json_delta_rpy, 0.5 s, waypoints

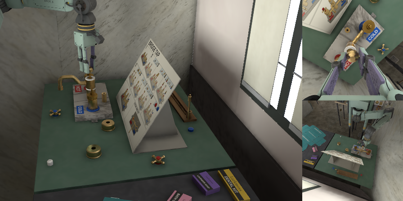R 583 186 928, 0 0 -100, -80 -60 1, 30. Base. Camera 503 -1125 1456, 22 86 -46, 97 -24 2

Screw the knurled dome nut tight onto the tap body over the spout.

{"arm": {"position": {"x": 2.5, "y": 5.7, "z": -11.6}, "rotation": {"roll": 0.5, "pitch": -0.6, "yaw": 4.5}, "grip": 0.18}, "base": {"forward": 0.1, "left": 0.0, "turn_left": 0.0}}
